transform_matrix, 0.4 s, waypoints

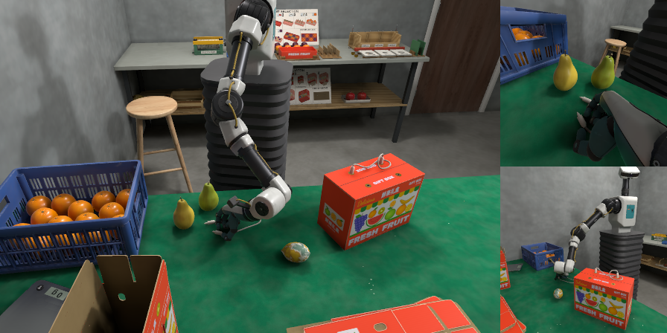R -26 -618 5, -41 -29 -86, -58 82 0, 13, tips 17 27 107, 18 67 108, 7 44 75, -10 40 66, -21 39 60. Base. Camera 188 -1394 781, -13 83 -55, 99 15 0
matrix: -0.705 -0.576 -0.414 -0.026 -0.498 0.818 -0.288 -0.618 0.504 0.003 -0.863 0.005; gripper: 0.013; thumb: 0.017 0.027 0.107; index: 0.018 0.067 0.108; middle: 0.007 0.044 0.075; ring: -0.010 0.040 0.066; little: -0.021 0.039 0.060
base: 0.000 0.000 0.000

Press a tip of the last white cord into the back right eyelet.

matrix: -0.676 -0.622 -0.395 -0.028 -0.540 0.783 -0.308 -0.626 0.501 0.005 -0.866 -0.002; gripper: 0.014; thumb: 0.017 0.027 0.106; index: 0.018 0.066 0.108; ring: -0.010 0.041 0.066; little: -0.021 0.039 0.059
